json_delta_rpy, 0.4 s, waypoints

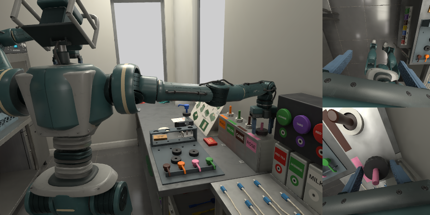R 275 -778 187, 0 1 -100, 4 -100 -1, 64. L 322 144 487, 0 0 -100, 0 -100 0, 110. Base. Camera -680 -394 595, 96 9 -28, 8 -100 -5

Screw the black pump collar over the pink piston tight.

{"right": {"position": {"x": 0.4, "y": 0.1, "z": -0.2}, "rotation": {"roll": 0.1, "pitch": -0.1, "yaw": 0.3}, "grip": 0.44}, "base": {"forward": 0.2, "left": 0.1, "turn_left": 0.0}}
